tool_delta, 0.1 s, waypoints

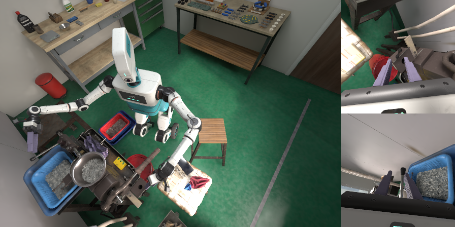R -904 843 287, 22 24 -94, -37 92 15, 40. L -212 1065 107, -52 82 -23, -73 -57 -38, 40. Base. Camera 1175, -6 85 52, 100 7 0

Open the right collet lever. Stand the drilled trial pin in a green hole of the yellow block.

R454467490494514518484 L488507442496496525528 B500500500
